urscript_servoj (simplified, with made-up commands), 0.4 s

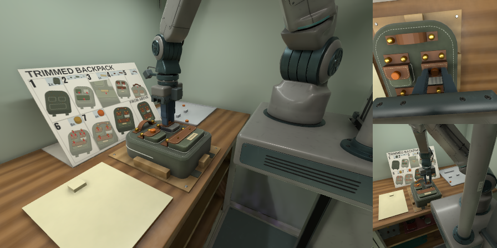R joints -66 38 -50 128 51 37 -24, 417 158 104, 1 0 -100, 2 -100 0, 26. Torso joints 556. Base. Camera 94 587 324, 46 -79 -40, -86 -52 3
servoj([-1.1480, 0.6620, -0.8766, 2.2302, 0.8922, 0.6465, -0.4122])
rq_move(195)
set_torso([0.556])
set_base([0.000, 0.000, 0.0000])

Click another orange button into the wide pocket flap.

servoj([-1.1479, 0.6224, -0.9294, 2.2209, 0.8217, 0.6870, -0.3951])
